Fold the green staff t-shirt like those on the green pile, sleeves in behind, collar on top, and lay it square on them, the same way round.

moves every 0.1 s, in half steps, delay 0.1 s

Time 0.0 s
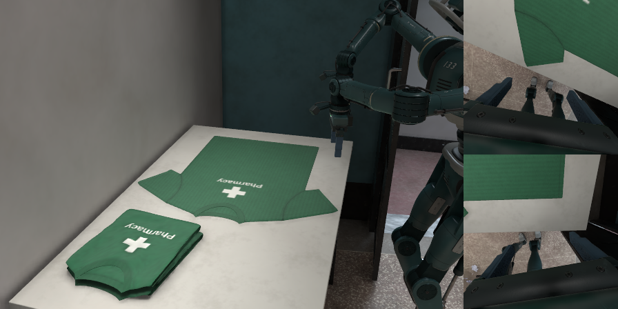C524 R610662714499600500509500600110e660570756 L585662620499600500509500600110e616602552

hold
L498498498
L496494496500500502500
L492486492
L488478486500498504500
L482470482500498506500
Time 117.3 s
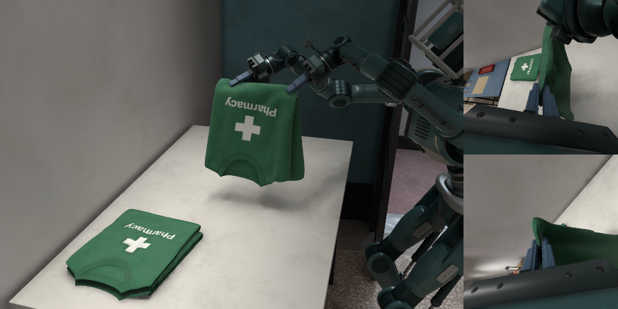C524 R497611636412539473521584551007e599633683 L542611617421559486531560574009e605585553

R480496480488502504500 L478496476492502504500
R482496480488502504500 L480496478492502504500
R482496482490502506500 L480498478494502502500
R484496482490502506500 L482498480494502502500
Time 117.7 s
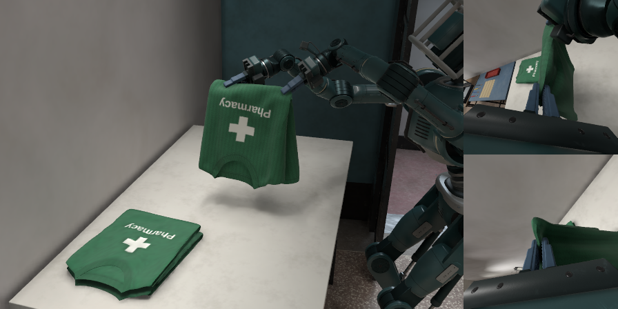C524 R492611631410533471519588543007e599632678 L538610611419557484531565570009e605585550

R484496484490502504500 L482496480494502502500
R486498484492502504500 L484496482494502502500
R486498488492502504500 L486498484496502502500
R486498488492500504500 L488500486496500502500
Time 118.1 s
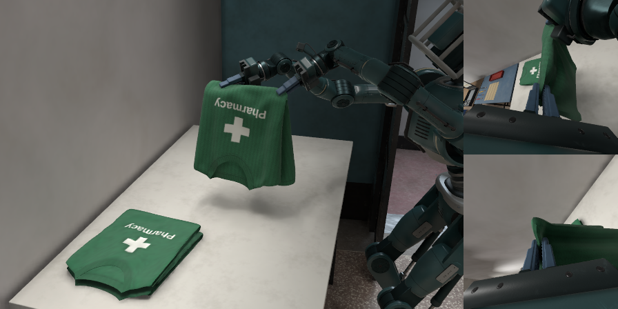C524 R489610628409529470517591537007e599630673 L534610607418555482531568567009e605586548

R490498490494500502500 L488498488496500502500
R492498492494502502500 L490498490496502502500
R492496492 L492498490
R494498494496500502500 L494500492498500502500
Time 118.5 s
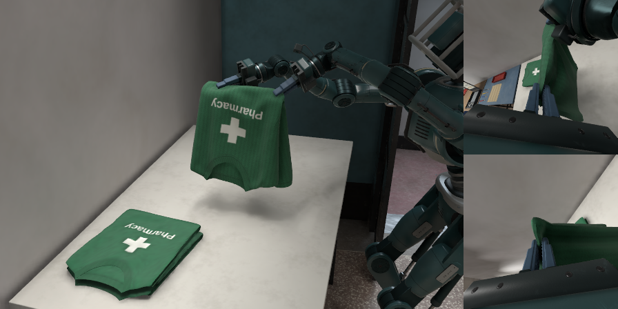C524 R487610626408526469516593532007e599629670 L531610604417553482531570564009e605586546

R496498496 L496500496498500502500
L498500500
L500498498
L500498498
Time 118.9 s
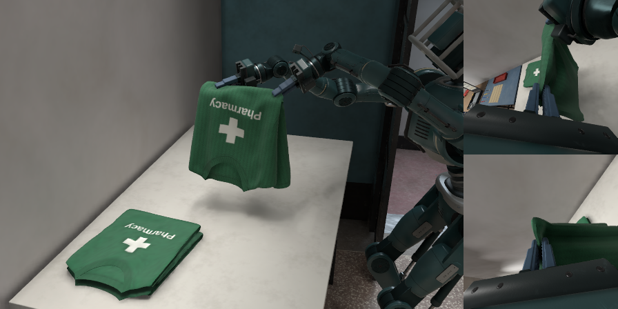C524 R486610625408525469515594531007e599627669 L530610603417553481530571564009e605587545

hold
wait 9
B501501500
B504505500
B508510501
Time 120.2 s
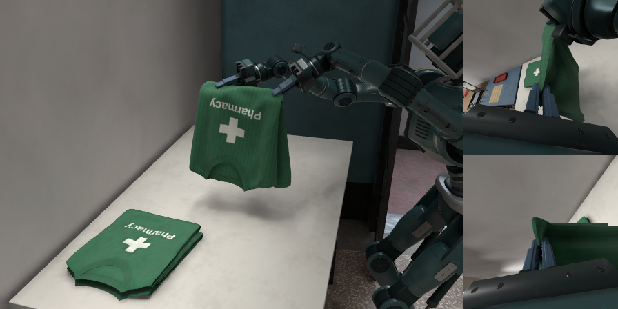C524 R485609624408525469515594531007e598628668 L530609603417552481530571564009e605587545

B512515501
B516519501
B519522501
B522526502
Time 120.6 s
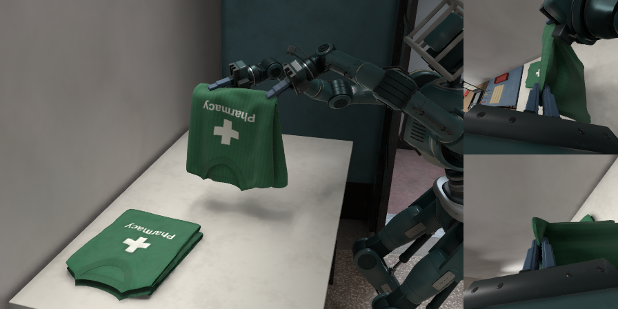C524 R479609617408525469515594531007e594628663 L524609596417553481530571564009e600587539

B524529502
B526532502
B528534503
B530536503
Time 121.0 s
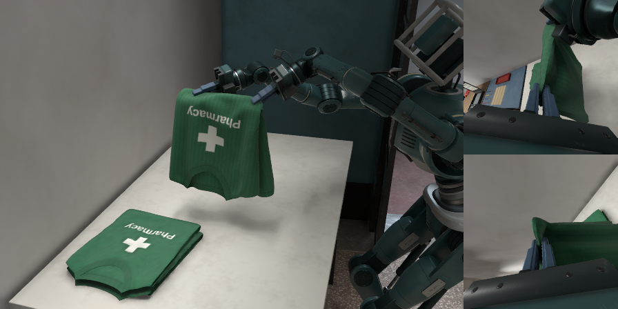C524 R467610604409525468515594531007e582628651 L512610583417553480530571564009e589587527

B530536502
B530537502
B530537503
B530536503
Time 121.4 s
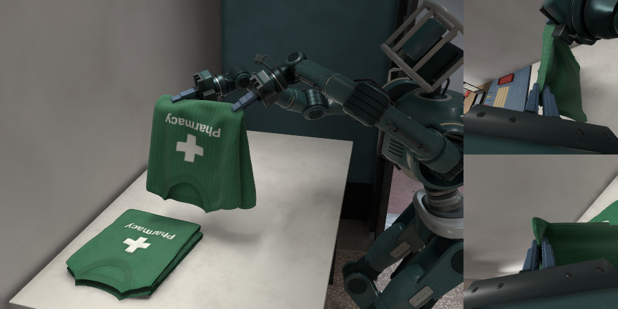C524 R453610587409525467514594531007e567627635 L498610566417553480529571564009e575587511

B529534502
B527532502
B525530502
B523527502
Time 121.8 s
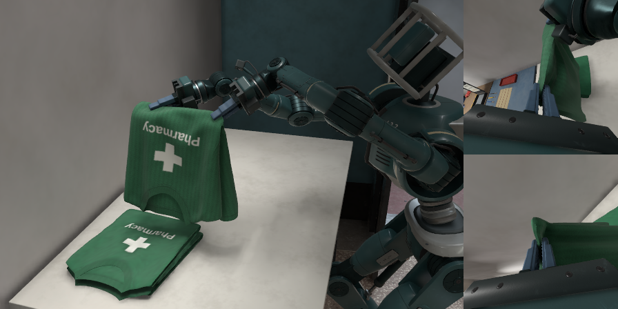C524 R438610569409525467514594532007e550627616 L483610549418553479529571565009e559587493

B520524502
B517520501
B513516501
B510512501
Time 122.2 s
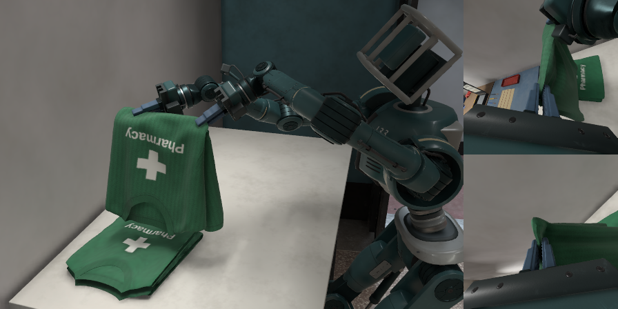C524 R429610560409525466514594532007e542627607 L475610540418553479529571565009e551587484

B506508501
hold
hold
B501500500
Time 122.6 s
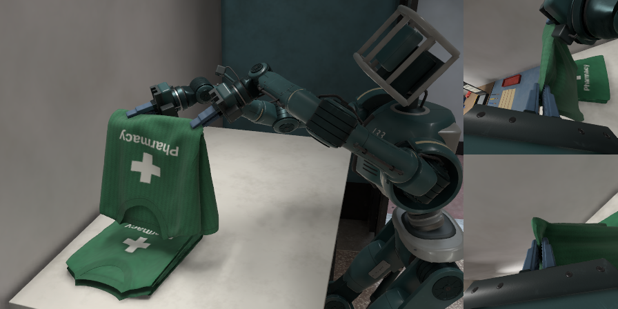C524 R428610557409525466514594532007e540627605 L473610537418553479528571565009e550587482

B502502500
B502503500
B503503500
B503504500
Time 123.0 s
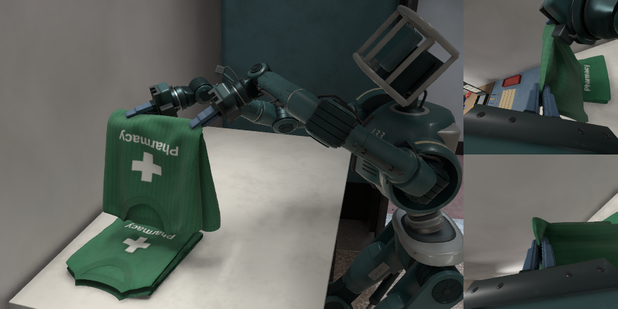C524 R427610557409525466514594532007e539628604 L472610537418553479528571565009e549587481

R498500500 B504505500
B504505500
B505505500
B505506501
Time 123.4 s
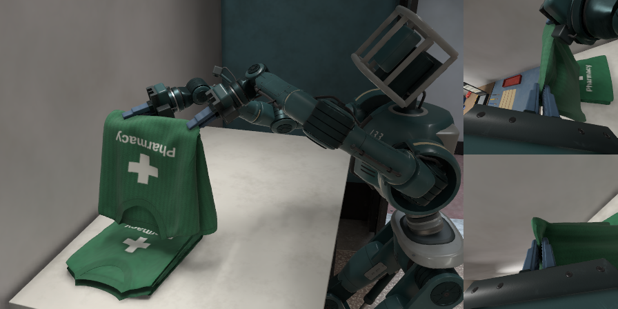C524 R425610554409525466514594532007e537627602 L470610535418553479528571565009e547587479

B505507501
B506507500
B506507500
B506507501
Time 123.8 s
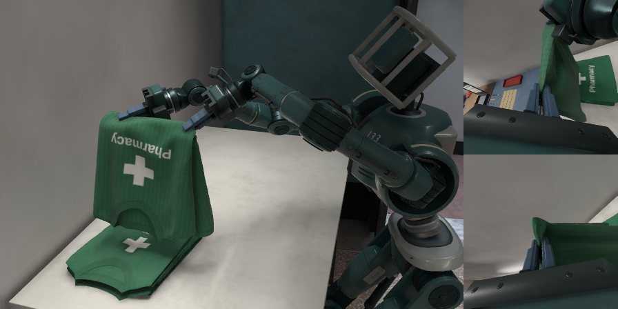C524 R423610551409525466514594532007e535627599 L468610532418553479528571565009e545587477

B507508501
B507508500
B507508500
B507508501
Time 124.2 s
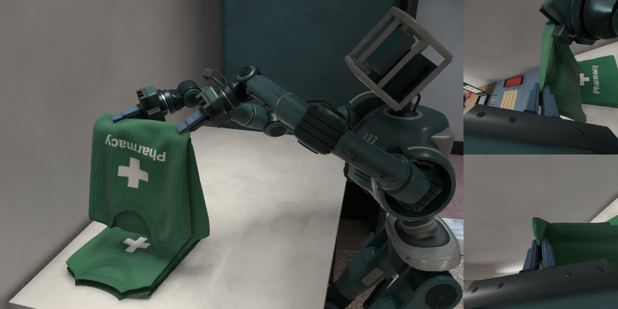C524 R419610548409525466514594532007e532627596 L465610528418553478528571565009e542587473

B507508501
B506508501
B506508500
B506508500
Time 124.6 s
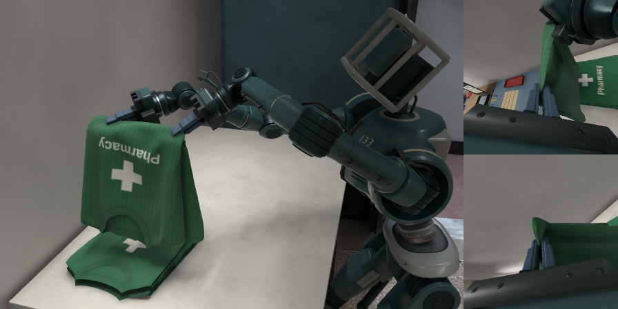C524 R416610544409525466514594532007e528627592 L462610524418553478528571565009e539587469

B506508500
B506507501
B506507501
B506506501
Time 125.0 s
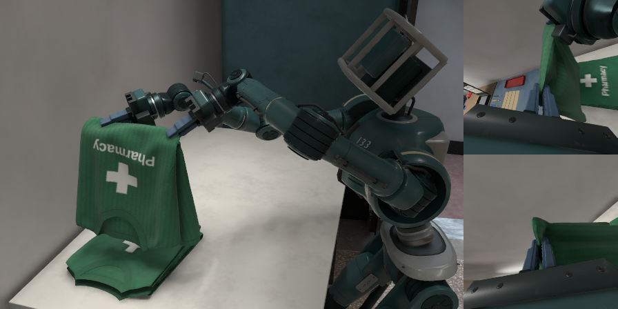C524 R414610540410525465514594532007e526627589 L459610521418553478528571565009e536587466

B505506500
B504505500
B504505500
B504504500
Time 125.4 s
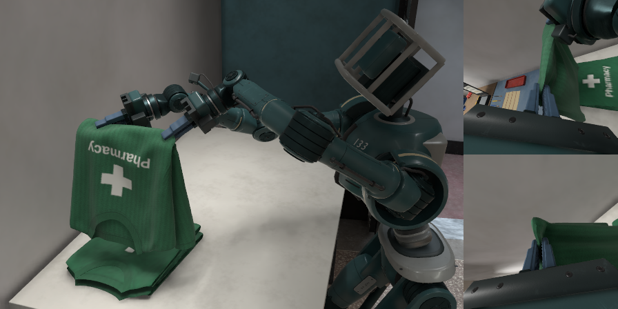C524 R411610538410525465514594532007e523627586 L457610518418553478528571565009e534587463

B503504500
B502503501
B502502501
hold
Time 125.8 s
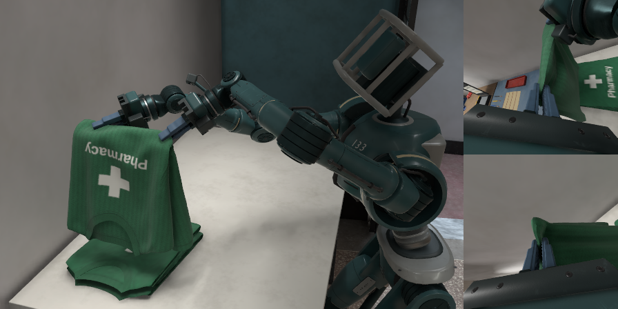C524 R410610536410525465514594532007e522627585 L456610517418553478528571565009e533587462

B501501500
hold
hold
hold
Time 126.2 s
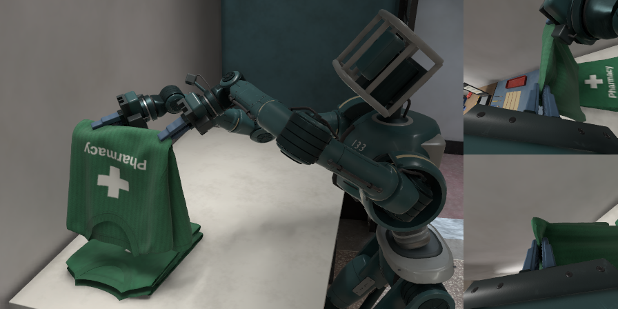C524 R410610536410525465514594532007e521627584 L455610516418553478528571565009e532587461

hold
hold
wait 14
B500501500
B501505502
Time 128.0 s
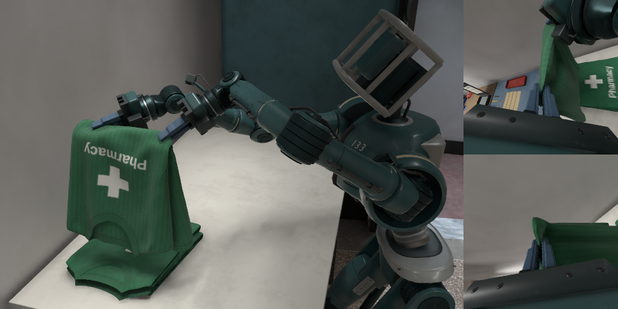C524 R410610536410525465514594532007e521627584 L455610516418553478528571565009e532587461

B502511505
B503518508
B503523510
B504527511
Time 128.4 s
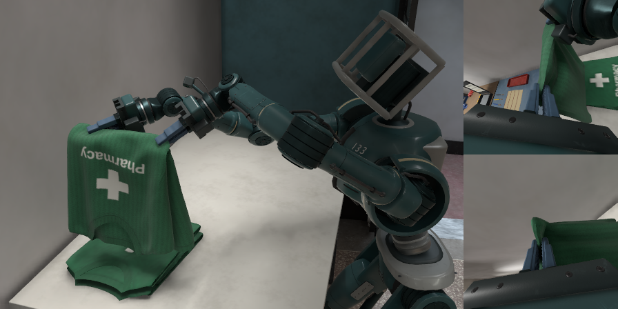C524 R409610527410525464513594532007e520627579 L454610508418553476527571565009e533587456

B504531512
B505533514
B505534515
B505534514
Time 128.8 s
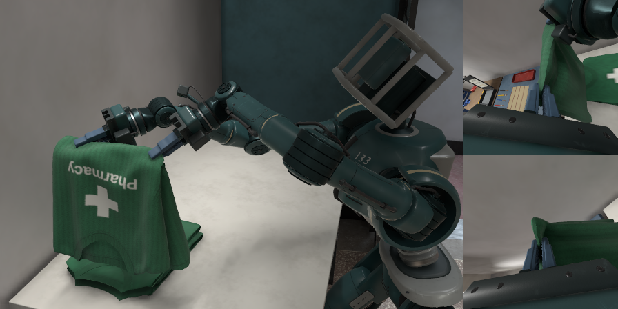C524 R407610502412525460512594533007e515627557 L453610485419553473524571567009e534587435

B505533514
B504531513
B504528512
B504523510
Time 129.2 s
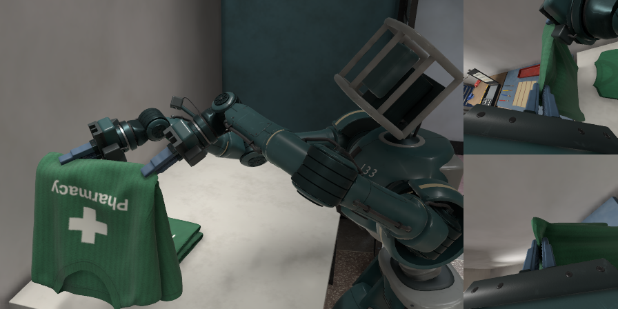C524 R406610482414525457511594533007e513627543 L453610467421553470521571567009e535587422

B503518507
B502512505
B501506503
hold
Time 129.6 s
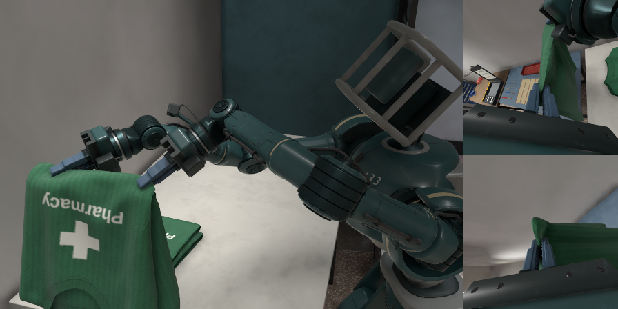C524 R406610470414525455510594533007e511627533 L453610457421553468520571568009e537587412

hold
hold
hold
hold
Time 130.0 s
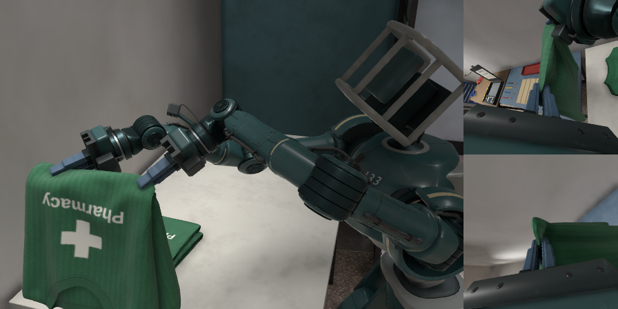C524 R406610471414525455510594533007e511627532 L453610457421553468520571568009e537587412

hold
hold
hold
hold
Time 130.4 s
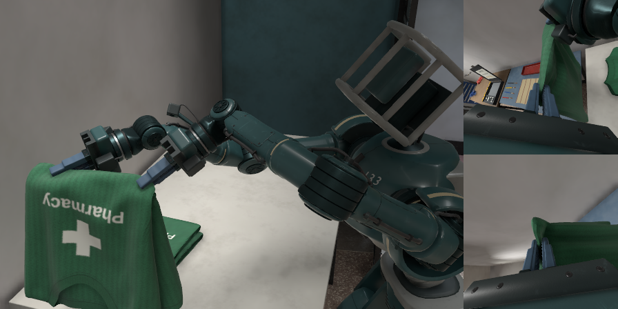C524 R406610471415525455510594533007e511627532 L453610457421553468520571568009e537587412

hold
hold
hold
hold
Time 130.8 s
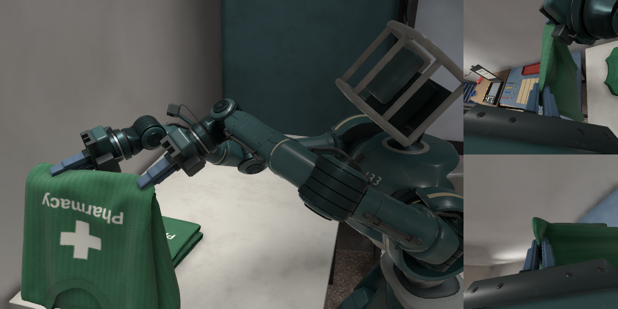C524 R406610471415525455510594533007e511627532 L453610457421553468520571568009e537587412

hold
hold
hold
hold
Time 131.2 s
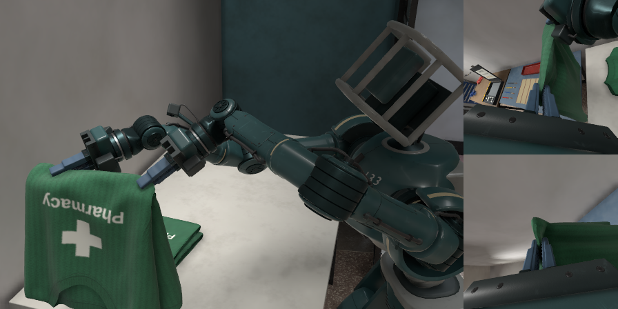C524 R406610471415525455510594533007e511627532 L453610457421553468520571568009e537587412

hold
hold
hold
hold
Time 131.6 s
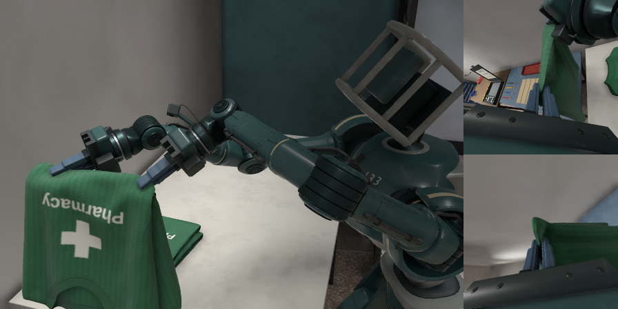C524 R406610471415525455510594533007e511627532 L453610457421553468520571568009e537587412

hold
R500500502 L500500502
R498500504 L498500504
R496500508 L496502506502500500500
R494500512498502502500 L494502510502502500500
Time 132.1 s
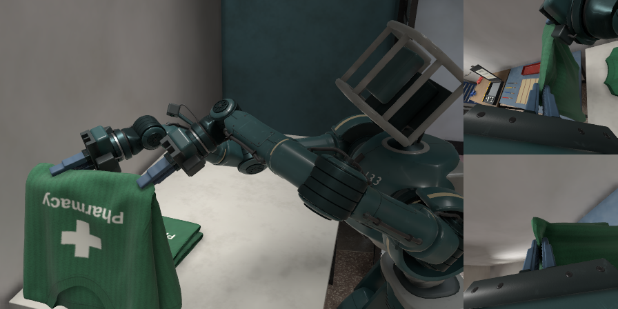C524 R406610471415525455510594533007e511627532 L453610457421553468520571568009e536587412

R494502514 L494502514502502500500
R492504516498502500500 L492502516502502500500
R490502520498504500500 L490502518504502500500
R490502524498504502500 L490502518504502500500
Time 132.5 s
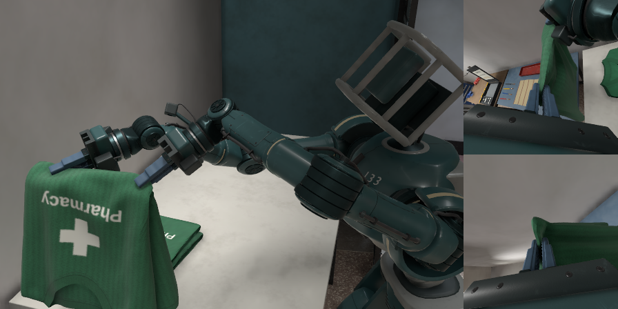C524 R404610474414524455510594532007e510628534 L451610460421553470521569569009e535587414

R488504526496504502500 L488502522504504500500
R486504526496504502500 L486504524504504500500
R486502528496504502500 L486506524504502500500
R486504530496504502500 L484504526504504500500
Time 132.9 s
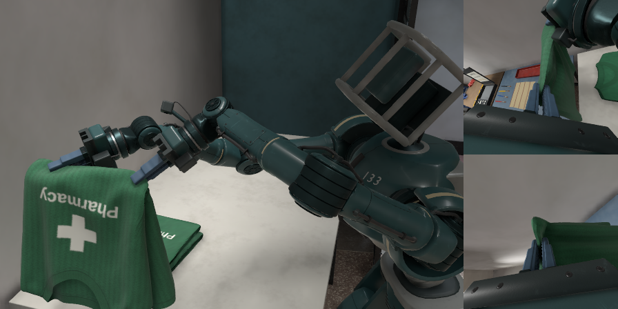C524 R401611480412522458510595530007e510630537 L448611465420555474523567571009e533589418

R486504532498504502500 L484504528506504500500
R486504532498504502500 L484504528506504500500
R484504532496504502500 L484504530506504500500
R483506534496506502500 L484504530506504500500
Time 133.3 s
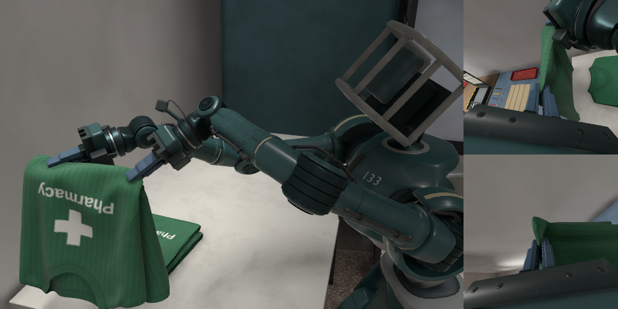C524 R398612487411521460510596528007e509631539 L444612471420556479525564573009e530590422

R483506534496506502500 L484504530506504500500
R484504532496504502500 L484504528506504500500
R483502534496504504500 L484504528504504500500
R485502534496504504500 L484504528504504500500
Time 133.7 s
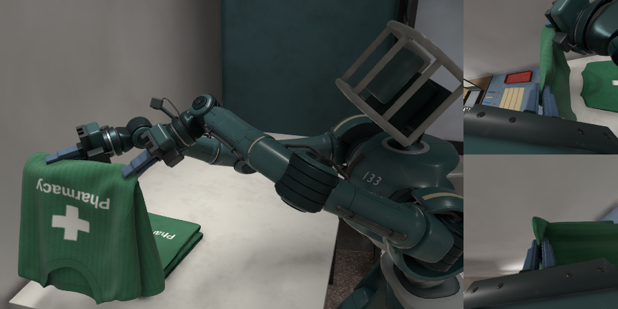C524 R394613493409519463510596525007e509631541 L441613477420557483527561575009e529592426

R486506532496504502500 L484504528506504500500
R486504530498506502500 L484504526506504500500
R486502528498506502500 L486504526504502500500
R486502528496504502500 L488504524504502500500
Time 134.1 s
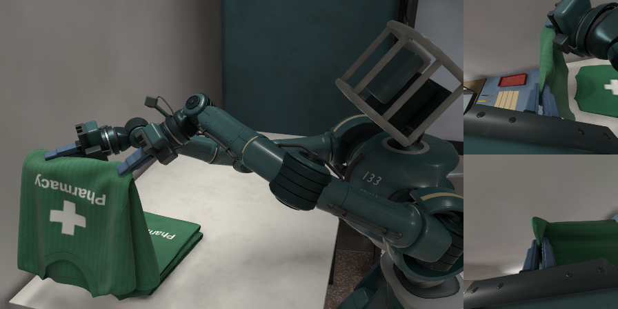C524 R391614501407516466508597523007e508631544 L437614483419558488530557576009e526594433

R488504526 L488502522504504500500
R490502522498504502500 L488502520504504500500
R490502520 L490502518504502500500
R490502518498502502500 L492502516504502500500
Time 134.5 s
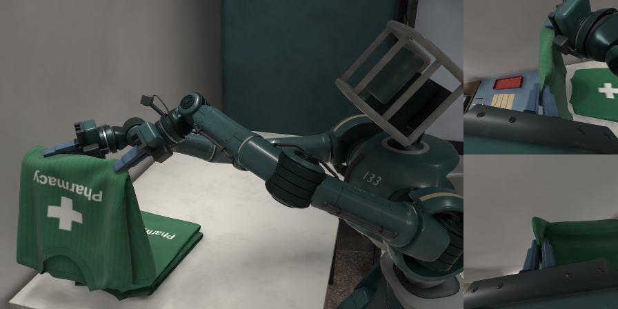C524 R388615507406515468508597521007e508630545 L434615488419558491531555577009e525596437

R494502516498502502500 L492502514504502500500
R496502512498502500500 L494502510
R496502508498502500500 L496500508
R498500504
